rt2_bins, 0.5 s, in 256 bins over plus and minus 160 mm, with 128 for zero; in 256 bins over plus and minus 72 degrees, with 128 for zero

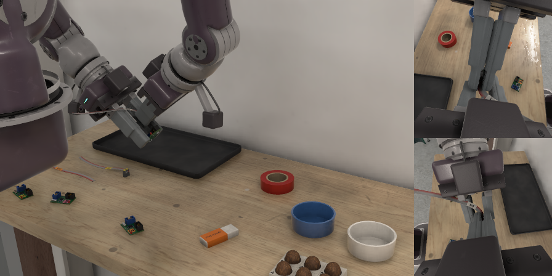R 425 -27 166, 12 73 -68, 98 1 18, 5. L 424 -24 128, 12 -71 -70, -99 0 -17, 24. Camera -226 -653 493, 73 56 -39, 59 -80 -5

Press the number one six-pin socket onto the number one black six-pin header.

0 128 129 127 127 127 129 255 128 128 128 128 128 128 216
